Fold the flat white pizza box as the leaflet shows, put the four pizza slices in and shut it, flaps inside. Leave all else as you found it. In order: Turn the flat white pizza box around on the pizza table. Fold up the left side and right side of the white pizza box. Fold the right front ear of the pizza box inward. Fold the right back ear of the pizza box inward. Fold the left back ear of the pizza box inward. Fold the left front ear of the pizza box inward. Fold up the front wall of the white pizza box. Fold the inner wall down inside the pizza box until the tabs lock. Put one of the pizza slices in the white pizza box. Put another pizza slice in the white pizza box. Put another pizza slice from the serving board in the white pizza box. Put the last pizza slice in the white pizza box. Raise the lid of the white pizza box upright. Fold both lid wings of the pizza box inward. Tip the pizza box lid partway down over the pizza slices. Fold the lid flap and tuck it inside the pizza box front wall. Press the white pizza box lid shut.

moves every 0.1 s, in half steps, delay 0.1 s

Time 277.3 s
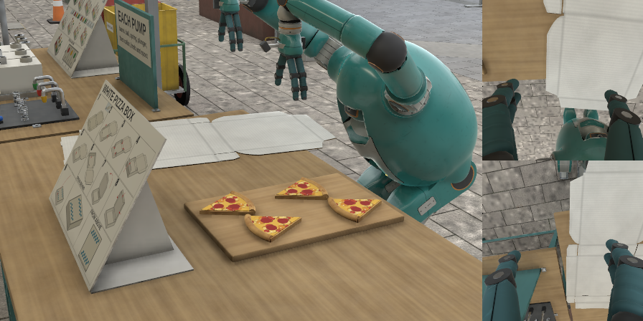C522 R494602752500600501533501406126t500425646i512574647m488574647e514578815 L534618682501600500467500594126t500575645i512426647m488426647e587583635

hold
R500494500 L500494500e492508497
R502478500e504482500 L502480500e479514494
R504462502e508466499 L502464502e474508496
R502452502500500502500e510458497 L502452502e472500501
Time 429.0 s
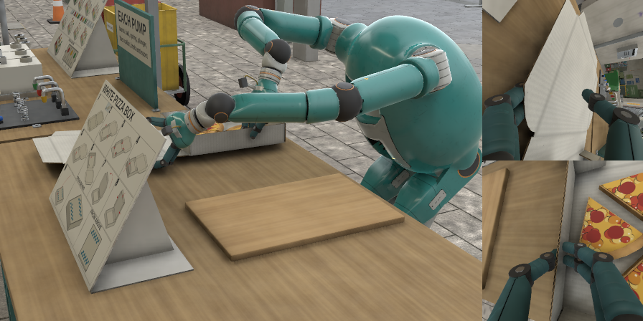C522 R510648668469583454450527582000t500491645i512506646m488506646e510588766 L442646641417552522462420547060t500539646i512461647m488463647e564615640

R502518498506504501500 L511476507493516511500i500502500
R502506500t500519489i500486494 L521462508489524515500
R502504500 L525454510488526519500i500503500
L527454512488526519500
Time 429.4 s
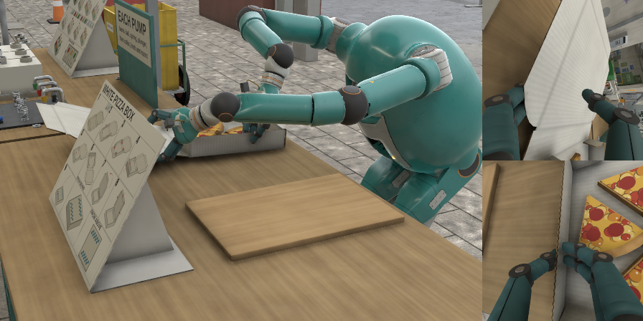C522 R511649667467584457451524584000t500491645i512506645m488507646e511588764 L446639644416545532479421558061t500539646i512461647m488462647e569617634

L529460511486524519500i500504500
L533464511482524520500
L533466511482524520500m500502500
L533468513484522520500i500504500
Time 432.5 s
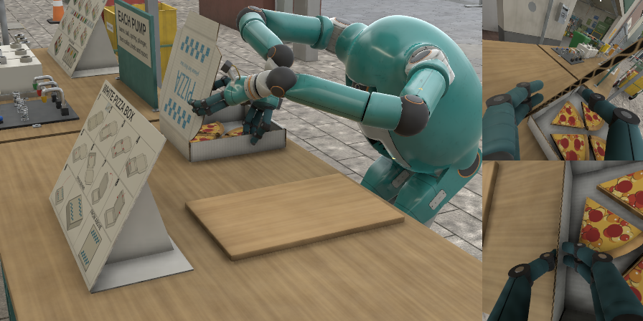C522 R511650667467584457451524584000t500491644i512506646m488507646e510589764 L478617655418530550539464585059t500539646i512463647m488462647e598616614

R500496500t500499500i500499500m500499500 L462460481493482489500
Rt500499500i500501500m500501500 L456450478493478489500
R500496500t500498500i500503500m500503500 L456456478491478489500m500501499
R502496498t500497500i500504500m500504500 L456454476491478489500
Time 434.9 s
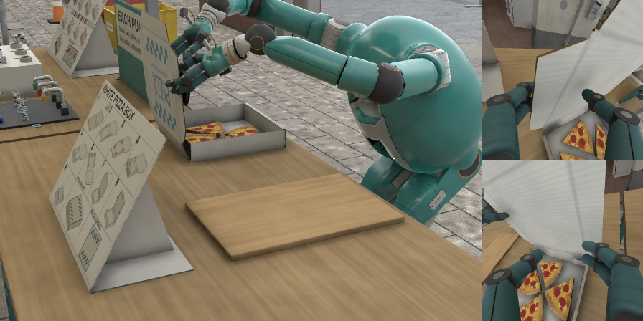C522 R457606716454549426428529563059t500461645i512537646m488537646e512585829 L463602647414545525512470595059t500539646i512463647m488463646e583599622

R411490536485494530500
R444494523492496519500
hold
Lm500500501
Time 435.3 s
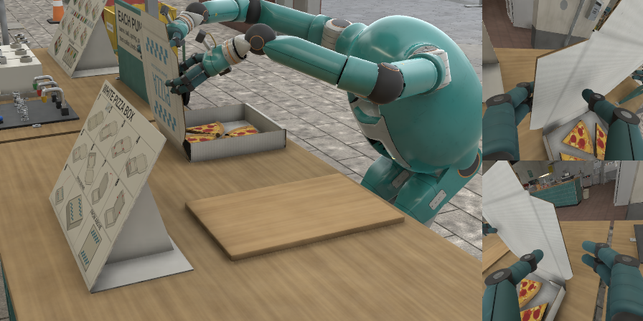C522 R439603723451532419420521557059t500461645i512538646m488537646e512591832 L463602647414545525512470595059t500539646i512463647m488463646e583599622

hold
R500500500
hold
hold
L498500500
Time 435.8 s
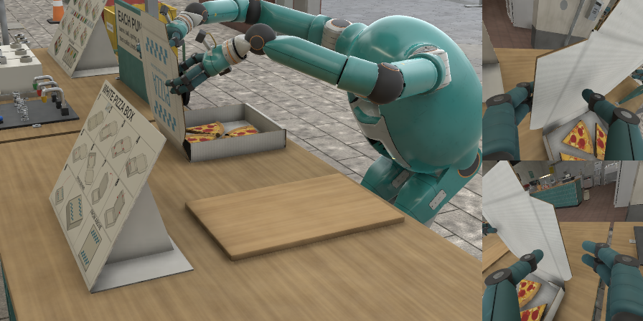C522 R439603723451531419420521557059t500461645i512538646m488537646e512591832 L463602647414545525512470595059t500539646i512463647m488462647e583599622

hold
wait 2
R498500498 L498498500 B499500500
R492500497 L494498497m500501499 B496500500
R488500497 L490500497 B494500500
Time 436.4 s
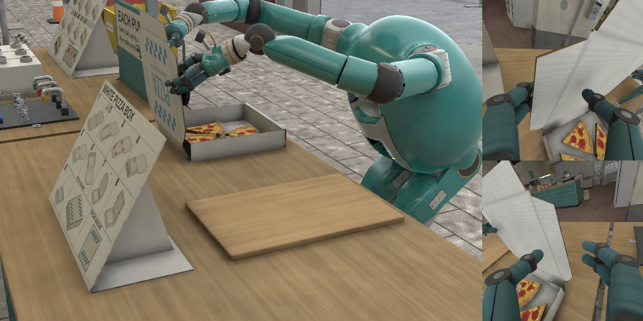C522 R439603723451531419420521557059t500461645i512538646m488537646e512591831 L463602647414545525512470595059t500539646i512463647m488462647e583599622

R492498497 L492498497 B494500500
R494500497 L494500497m500501500 B495500500
R496502498
hold
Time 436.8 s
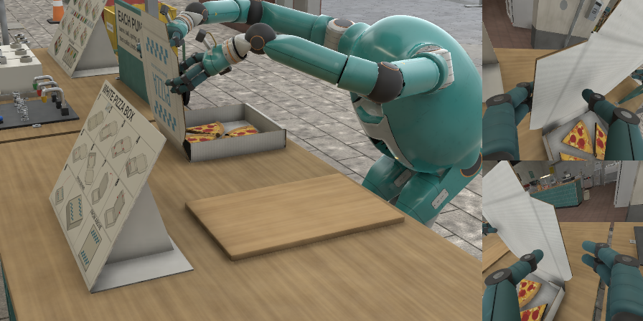C522 R439603723451531419420521557059t500461645i512538646m488537646e513592831 L463602647414545525512470595059t500539646i512463647m488462646e584599624

L500500500
hold
hold
R487500485 L500502500496498504500
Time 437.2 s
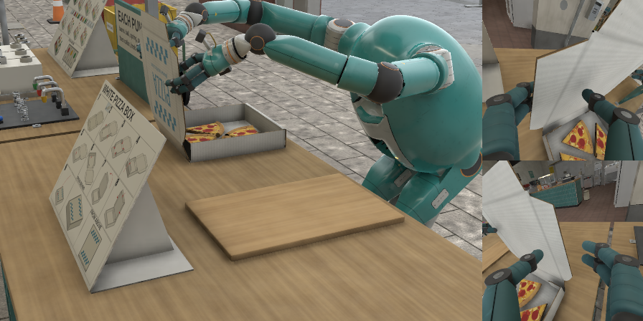C522 R439603723451531419420521557059t500461645i512538646m488537646e513592831 L463602647414545525512470595059t500539646i512463647m488463646e584599624

R475498470 L502502500493494509500
R476500462500502500500 L502504500493492511500
R486498461500506502500 L502504500493494511500
R500498460502508502500 L502504500493494511500
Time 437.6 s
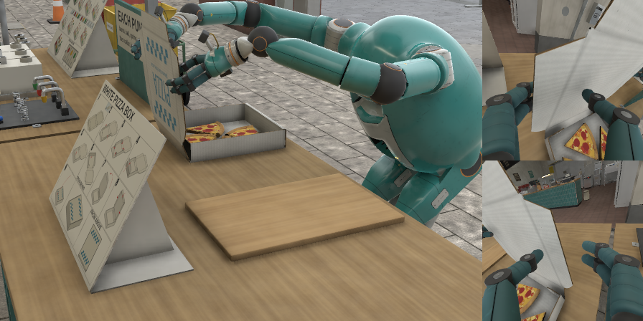C522 R435603717450532420421521558059t500461645i512538646m488537646e510592822 L463603647411541520510475596059t500539646i512463647m488463646e586600622

R512498461504510502500 L502502502493494511500m500500501
R519500462504510502500 L502502502493494511500
R519500464504512502500 L502504502493492509500
R514502475506516501500 L498506504490486503500
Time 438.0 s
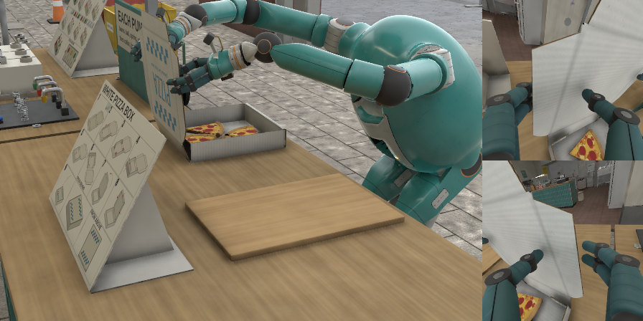C522 R437603710444533424424518563059t500461645i512538646m488537646e509589818 L464603647407535514508481598059t500539646i512463647m488462647e588600621

R507502487508524503500e498488478 L494504505490478499500
R505502493508526503500 L495500507492474497500m500500499
R508500495508526503500 L499500508491472495500
R510502497510528503500 L503502508489472495500
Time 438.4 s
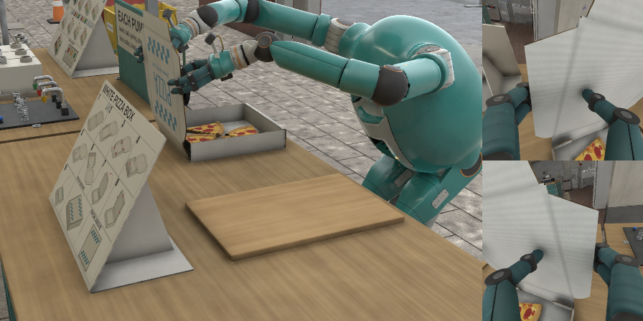C522 R439604706431536437437511577060t500461645i512538646m488540646e508587811 L463604648407536495491489599060t500539646i512463647m488461647e584600624

R512502497510528503500m500497500 L505502510489472495500
R516502495510530503500m500496500 L507504513489468495500m500504499
R517502492512534505500t500501500i500499500m500498499 L508504517488466495500t500499500i500501500m500502500
R519500488512536505500t500505500i500495500m500495500 L506502522488466495500t500495499i500505499m500504499
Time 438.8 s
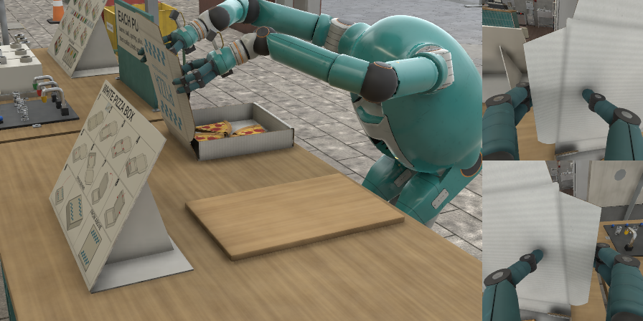C522 R441604706418537456454504588062t500462645i512539647m488541647e507585803 L464604649411537473470497595061t500539645i512461647m488459647e578599629

R519500486512534503500t500509499i500491499m500492499 L504502524488466495500t500492499i500509499m500507499
R519500484510526503500t500509499i500490499m500491499 L502502526489474495500t500493499m500508499
R521500484508518501500t500505500i500493499m500494499 L505500528493482495500t500497500i500506499m500505500
R522498482502504500500t500499501i500496500m500497500 L505500528500494498500t500501501i500504500m500503500
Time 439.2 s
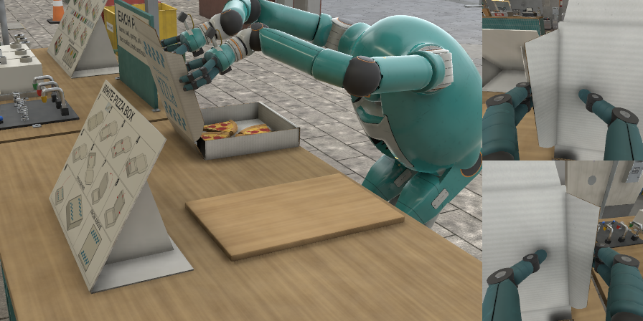C522 R444604705410537476473496596051t500470644i512537646m488539646e508584792 L466605652419536453452505587052t500531644i512463647m488461646e571597636

R524498482498492498500t500495501i500497500m500498500 L505498530502506500500t500504501i500503500m500502500e500490502
R523498484496482496500t500491501i500501500m500498500 L505498530506518501500t500507501i500501500e513494487
R523496484494474497500i500499500m500496500 L505496528508526501500i500502500
R521496486492470497500i500496500m500493500 L504496526510530503500i500505500m500508500
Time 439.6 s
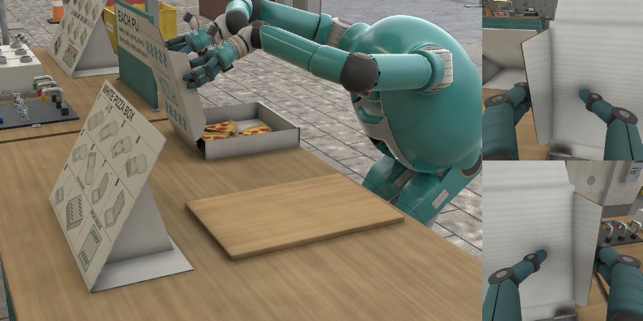C522 R448604703412537469466498594063t500464645i512543647m488544647e507584797 L467604656416537459457502590063t500536645i512457647m488456647e574597633

R523496486489470495500i500492500m500489500 L507496528510530503500i500508500m500511500
R538500497489474495500i500489499m500486499e502502546 L525502530508526503500i500511499m500514500
R555508509491480495500i500487499m500484499e507496550 L545508532508522503500i500513499m500516499
R562512514493484495500i500486499m500482499 L555514531510518501500i500514499m500517499
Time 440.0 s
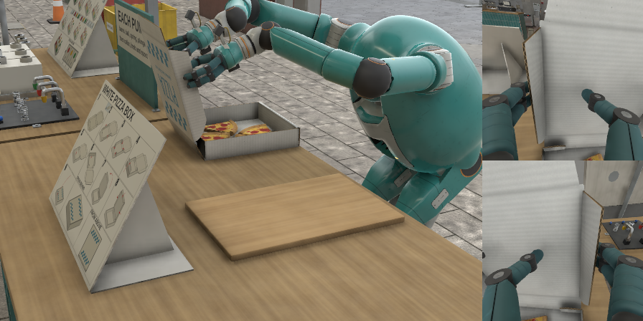C522 R453603704420536452451506587067t500461645i512545647m488546647e508584808 L471603660410536477473495596067t500538645i512455647m488454647e582598626

R562518514493484495500i500486499m500482499 L555518529510514499500i500514499m500517498
R559520513493486495500i500486499m500481498 L551520531508512499500i500514499m500517498
R561522512495488494500i500486499m500481498 L551522533508512499500i500513499m500516498
R561524512495490494500m500482498 L553522531508512499500m500516498
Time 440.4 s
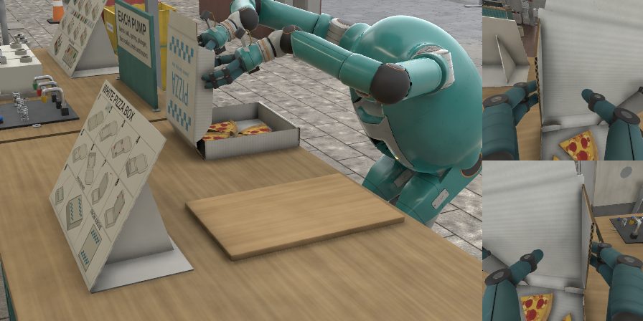C522 R465605709425535445444511582062t500461645i512539646m488541647e510586817 L483606665408535486481490598061t500538645i512460646m488460647e590600620

R559524513495488494500i500488500m500483497 L553524529508512499500i500512500
R559526513495486492500m500484497 L551526531508512499500
R557528513495486492500m500485497e511504533 L549528532508514499500e535502485
R555530513495486494500i500491500e511506533 L549530528506514499500
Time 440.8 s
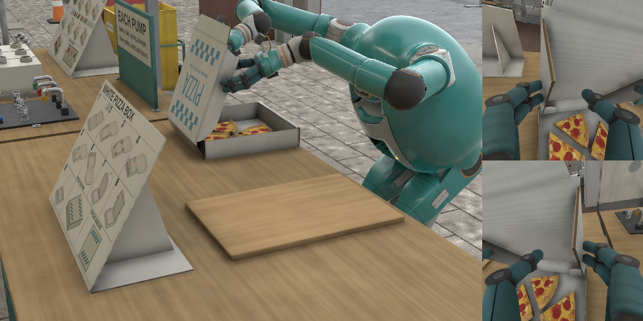C522 R477609714429535439440515579058t500461645i512536646m488536646e512587825 L495610669407535493487485598058t500538645i512462646m488465647e598601616

R555532513495484494500e511512537 L549532526506516497500
R553536513495482494500i500492500m500488498e514514539 L549536526508518497500m500508498
R551538513495480494500m500489498e518510539 L547536526508520497500
R549542514497478492500i500493500m500490498e520512540 L544540524508522497500m500506499
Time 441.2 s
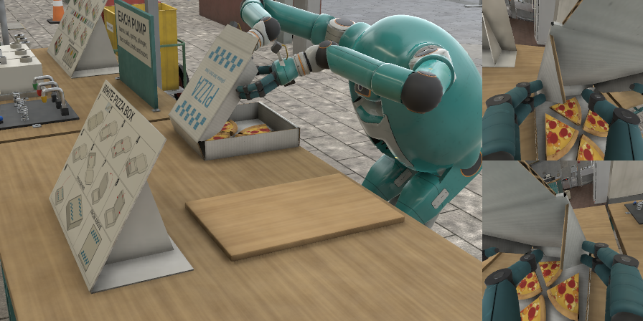C522 R486615718435535433435519573057t500461645i512536646m488534646e514589832 L505615673406535501495481598057t500538645i512463646m488467646e605602613

R547544514497478492500m500491499 L542544522508522497500m500504499
R543548514499476492500i500493500m500493499 L540546518506524495500m500502500
R537550515503472492500m500496500 L537548515503528494500i500509499m500498500
R532552515503472492500i500494500m500506501 L533552511503528492500m500493501
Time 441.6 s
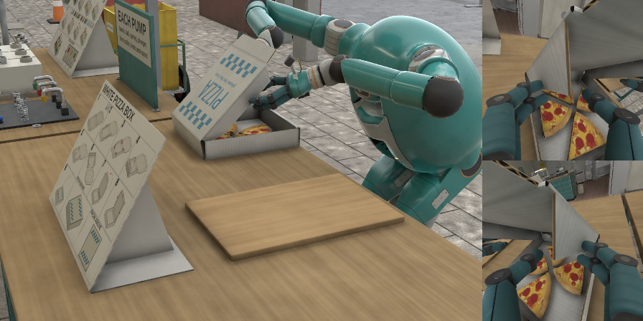C522 R497625722449536422424523561054t500461645i512536647m488527645e520592843 L515625677409536519511477597054t500539645i512464647m488470645e619603609

R524552516503474494500i500496499m500509501 L528552503501524492500i500503500m500493501
R506538524508482495500i500504500m500509501 L521538488497518492500i500494501
R495522533510488499500i500506500 L518522474493514493500i500492501
R495516535516488501500i500506500 L522516472489512489500
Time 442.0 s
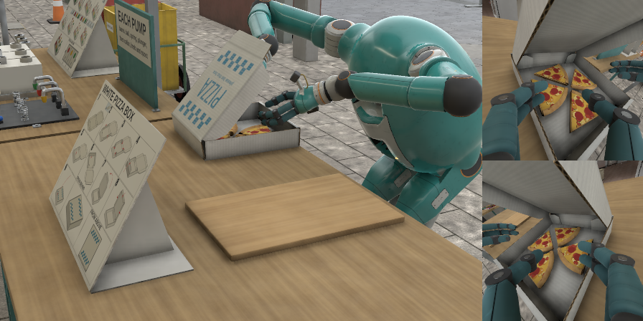C522 R501634726462541417417525550055t500461645i512532646m488535646e524593848 L521634677415541532524476594055t500539645i512469646m488464646e626602609

R499520534520488500500 L524520474485512485500m500499500
R501524536522486500500 L526522474482514484500
R500524542524486500500 L530522471482514484500
R493512555518490498500 L532514457491512487500
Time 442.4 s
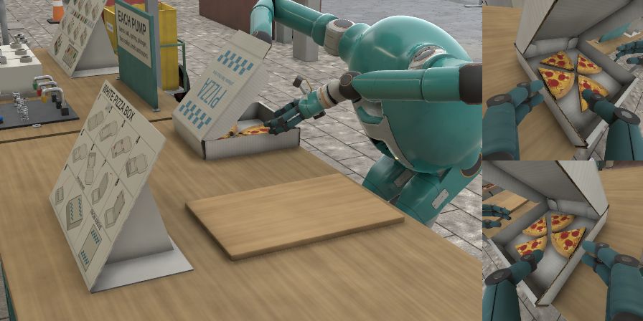C522 R501638734470552420412518544059t500461645i512537646m488537647e529589853 L526639671422552535531483594059t500539645i512463647m488463646e633595610

R484502566508494495500 L535504441499508490500
R480496570503494492500 L536496436503504492500
R480494566501496492500 L533494441503504494500
R488496541 L519496462
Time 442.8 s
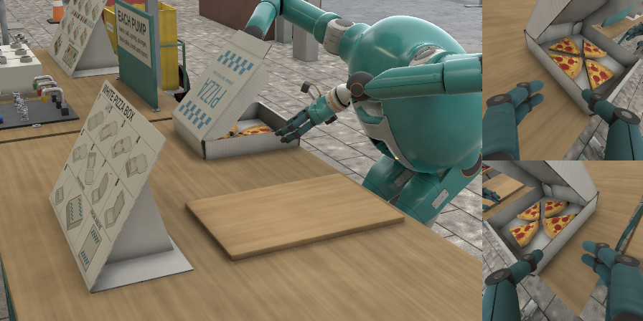C522 R497639749477559423410518540059t500461645i512538646m488537647e542588863 L535640658429559539535482592059t500539645i512463647m488463646e646588613

hold
hold
hold
hold
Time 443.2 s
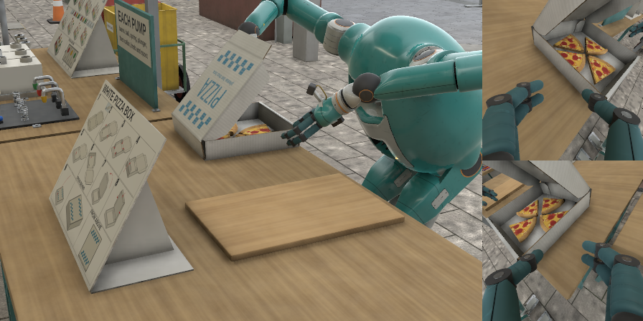C522 R496639753478559423410519540059t500461645i512538646m488537647e543588863 L536640655430560540536481591059t500539645i512463647m488463646e648588613

hold
R467488487500508496500 L489460489507482491500t500508500i500491500m500491500
R433478474501518490500 L476418478514464483500t500517500i500483500m500483500
R423474467501522490500e448488457 L469406473516458480500t500524500i500477500m500477500
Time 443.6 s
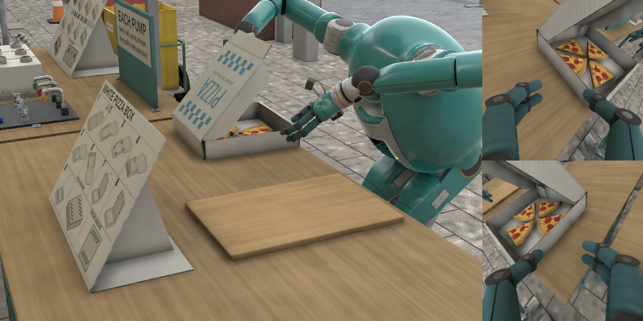C522 R491637751476560424413521544059t500461645i512538646m488537647e541588862 L535633653430561535526476594068t500543646i512458647m488458647e647587613

R421474469501524490500 L469408473516458482500t500526500i500478500m500479501
R421472469501524490500 L471406472516458482500t500522499i500483500m500483500
R423476471501522490500 L471406472518458482500t500512499i500486499m500487499e445490497
R423474469499522490500 L469406473518460482500t500506499m500492499
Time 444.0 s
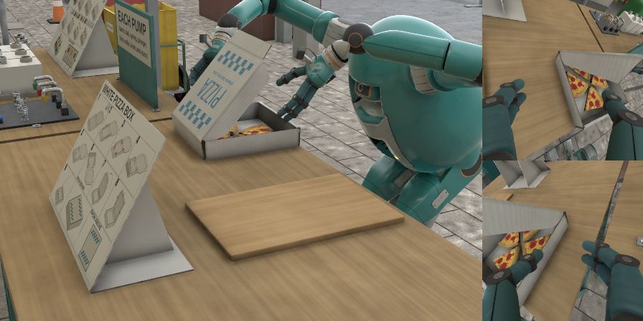C522 R472631743468564430425528560059t500461645i512538646m488537647e527585849 L527610646430569519488462592126t500574645i512430647m488431647e637586612

R423474467499524490500 L470406475516460480500t500501500
R428480456501520490500 L470408475516458480500m500498500
R437488446501514488500 L470410477516458480500
R452500432501508484500 L467418489516456480500
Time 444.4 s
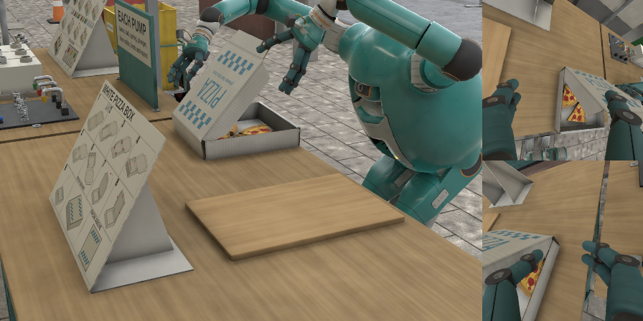C522 R457627735464567435436533569059t500461645i512538646m488537647e520584839 L521592640436576509459455579126t500576645i512426646m488426646e624583613

R465510423501502484500e460500411 L463430507518454480500
R474518418501498484500 L459448532518454480500
R480518415501496484500 L457466552518452482500
R486520415499496486500 L454478568516452482500
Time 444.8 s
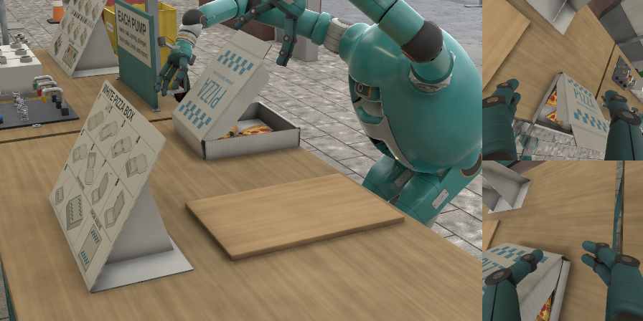C522 R450630715474572436442542570059t500461645i512538646m488537647e509586814 L512578646448585499425455549126t500575645i512426646m488426646e598572624

R491520419499498488500 L455488578518454482500e422458571
R503518425499498492500 L455490582518454482500e429458581
R516516428500498496500 L453490583518452482500
R522516434500500498500 L454494585517454484500
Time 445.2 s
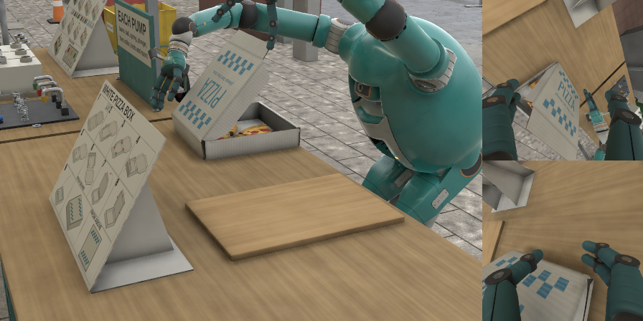C522 R450634700480573435443546569059t500461645i512538646m488537647e506589800 L503575661460592495409462517126t500575645i512426646m488426646e585565637

R526516433 L454500587515456487500
R528516433 L456510588511458489500
R526516435 L460520588507462491500
R525514440 L464522586505466491500
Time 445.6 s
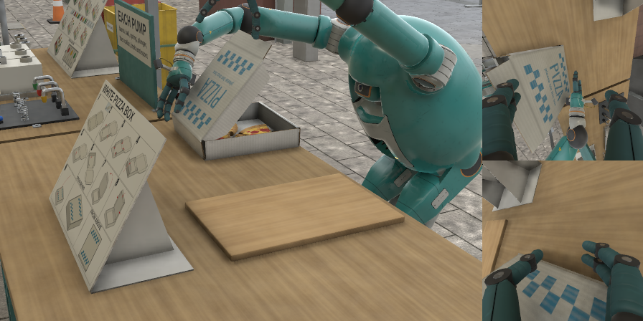C522 R457638683481574435444546569059t500461645i512538646m488537647e507591786 L492577683473596493406472479126t500575645i512426646m488426646e568560666

R525514443 L467522579505468491500
R518510460 L477514556504478496500
R507504483 L490506523
hold
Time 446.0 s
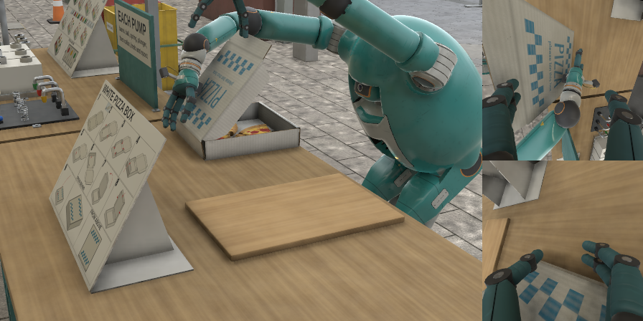C522 R460640675481574435444546569059t500461645i512538646m488537647e508592779 L488580695478597491410477464126t500575645i512426646m488426646e563561684

hold
hold
hold
R502500500 L512512505
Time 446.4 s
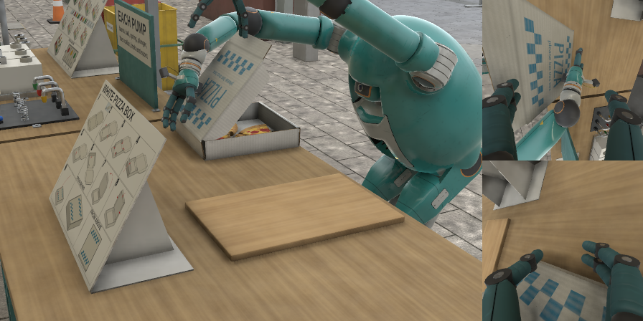C522 R460640675480573435444546569059t500461645i512538646m488537647e508592779 L488580695478597491410476464126t500575645i512426646m488426646e563561685

R504500502 L527524512
R506500501 L537528511
R506500501e502488504 L542532516
R506500503 L548542520
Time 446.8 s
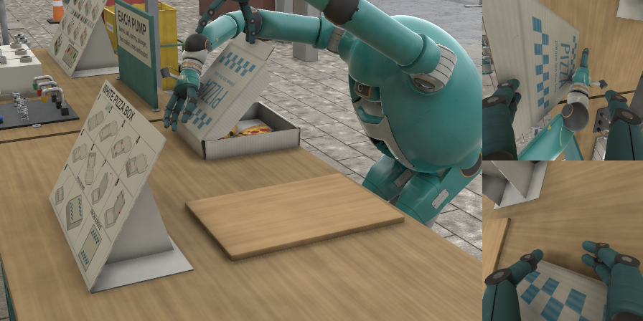C522 R462640675480573435444546569059t500461645i512538646m488537647e508590779 L495586697478597491410476464126t500575645i512427647m488426647e565563669

R506500503 L550546522
R506502503 L546548520
R506502501 L542552518
R506502501 L538554517
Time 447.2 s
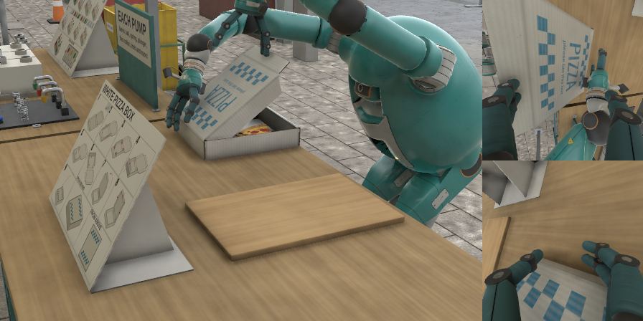C522 R463640676480573435444546569059t500461645i512538646m488537647e508589780 L504595701478597491410476464126t500575645i512427647m488426647e567566660

R506502503 L534558515
R506500503 L531560513i500498499
R506500501 L529560511m500499500
R506500501 L527562512
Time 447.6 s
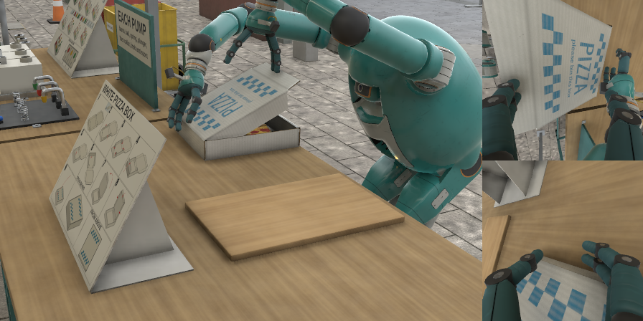C522 R464641676480573435444546569059t500461645i512538646m488537647e508589782 L512610705478597491410476464126t500575645i512426647m488426647e568573652

R506502503 L523564510
R506502503 L519564508
R506502503 L517566507i500500501
R506500501 L512562505i500501500
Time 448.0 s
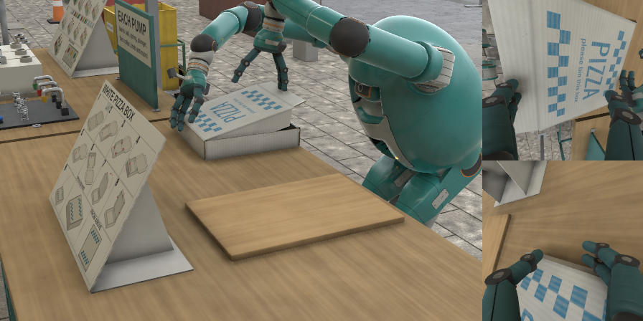C522 R466641677480573435444546569059t500461645i512538646m488537647e508588783 L517624707478597491410476464126t500575645i512425646m488427647e567579648

R504500502 L506538503
L502514500i500501500
L500502500m500498499
hold
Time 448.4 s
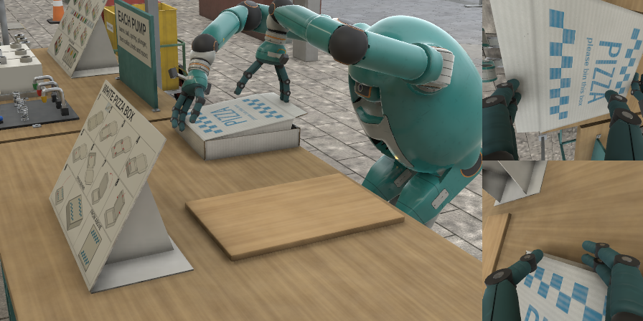C522 R466641677480573435444546569059t500461645i512538646m488537647e508587783 L518629707478597491410477464126t500575645i512426646m488426647e567582647

L500504500m500499499e502494500
L506522501500498500500m500501500
L512540503
L510544501
L504536500
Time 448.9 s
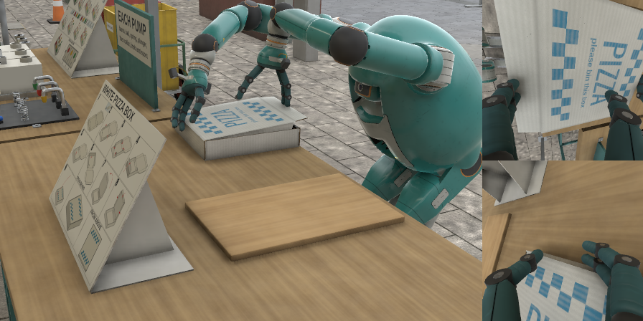C522 R466641677480573435444546569059t500461645i512538646m488537647e508587783 L519634707479597491410477463126t500575645i512426647m488426646e567583646

L502530500
L502530500
L498530500i500499500
L496530498
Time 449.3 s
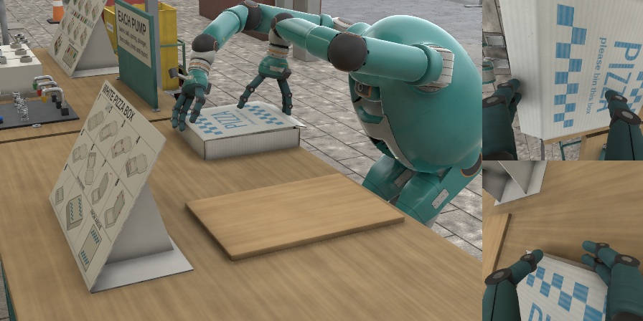C522 R466641677480573435444546569059t500461645i512538646m488537647e508587783 L520640707479597492410477463126t500575645i512428647m488427647e566586646

L498526498
L500520500i500498500m500499500
L508506503
L519496508m500500501
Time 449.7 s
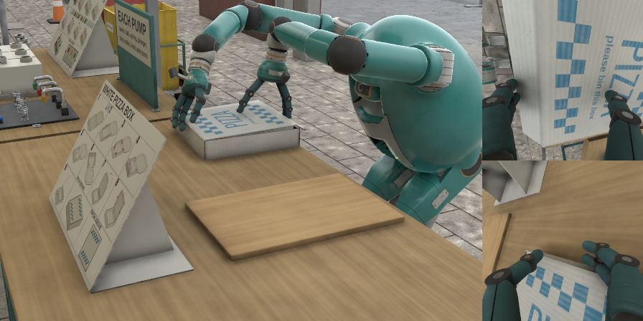C522 R466641677480573435444546569059t500461645i512538646m488537647e508587783 L520642707481598492410479463126t500576645i512424646m488425646e566588646

L521490508i500502501
L519490506i500503501m500503501
L506494501
L492496497i500501500m500501500
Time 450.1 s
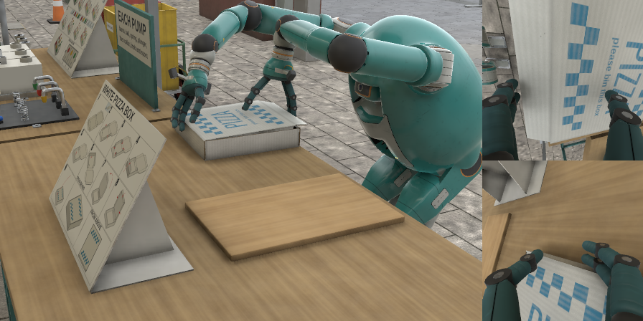C522 R466641677480573435444546569059t500461645i512538646m488537647e508587783 L524641709479597491410477463126t500575645i512426647m488426647e566586645

L483494493
L483492493
L483490493
L481488494
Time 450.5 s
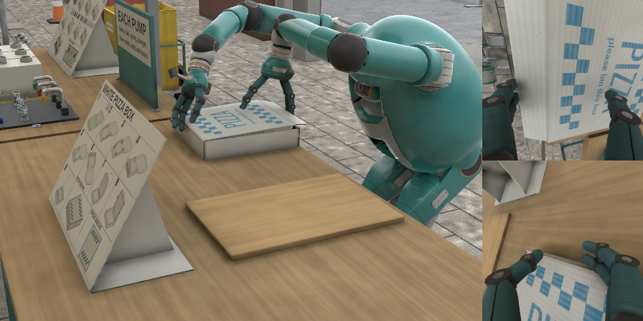C522 R466641677480573435444546569060t500461645i512538646m488538647e508587783 L521640708479597491410477463126t500575645i512424646m488424646e566586646

L477488490
L473490488i500506502m500506502
L469492487i500509504m500509504
L469492487i500512505m500512505
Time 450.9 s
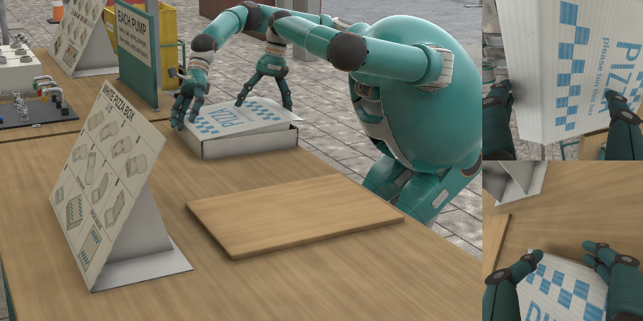C522 R465641677480573435443546568061t500461645i512538646m488539647e508588783 L517638706479598492410478463126t500575645i512417642m488417642e566586646

L469494487i500515506m500515506
Rm500497500 L471496489i500516507m500517507
L483498491i500514506m500515506
Rm500496499 L496498496i500511504m500512505
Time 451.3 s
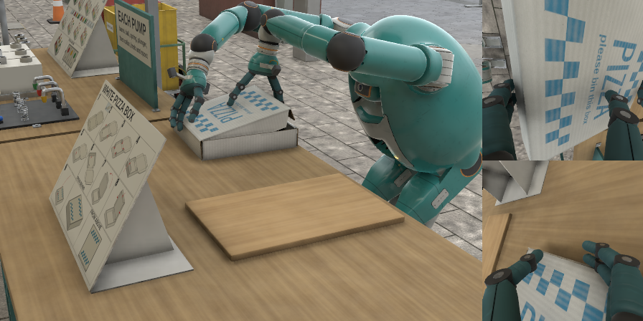C522 R466641677480573435442546568061t500461645i512538646m488540647e508588783 L512637704479597491410477463126t500576645i512424646m488424645e565586647

L512494505
L527490512
L534482515i500503501m500504501e508482497
Rm500498500 L534476515i500501500m500501500e508478499
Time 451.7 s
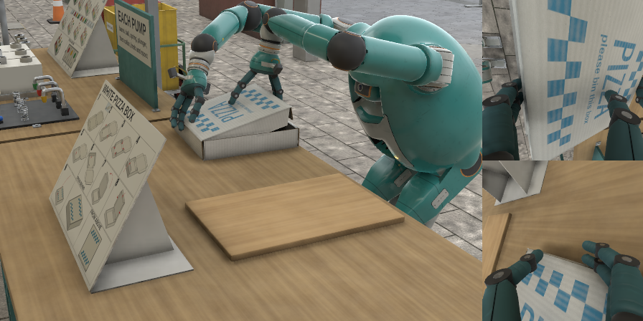C522 R466641677480573435443546568059t500461645i512538646m488537646e508587783 L516635705478597491410477463126t500575645i512433649m488433649e566584646

L527474512i500499500m500499500e508476501
Rm500498501 L519472508i500497499m500498499e506482501
Rm500499501 L504470500i500495498m500496498
L491470495i500495498m500495498
